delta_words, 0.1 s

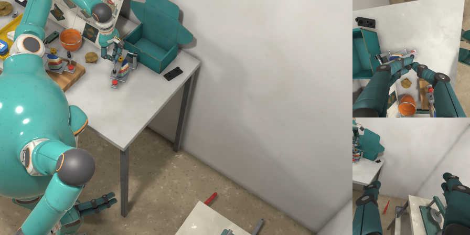R -117 1282 589, 73 9 68, 62 -52 -59, 126, tips 0 -75 146, 12 74 147, -12 74 147. L -122 1429 1252, 16 99 -3, -67 9 -74, 0, tips 0 9 145, 12 -5 146, -12 -11 147. Base. Camera 1629, 8 83 56, 100 -10 0

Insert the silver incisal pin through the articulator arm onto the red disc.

R left 1 L left 1 down 6 tipaway 0t500496498i500500500m500508497 B500500500
